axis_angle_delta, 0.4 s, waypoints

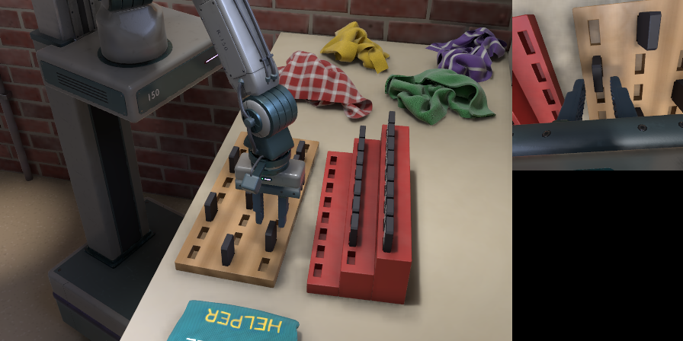R 550 -178 86, 0 0 -100, -94 -35 0, 30. Base. Camera 1021 -840 821, -48 63 -61, 81 59 -3

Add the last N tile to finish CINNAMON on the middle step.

position: 0.0 0.0 -4.0; rotation: -0.88 0.08 0.47 0.1
base: 0.0 0.0 0.0
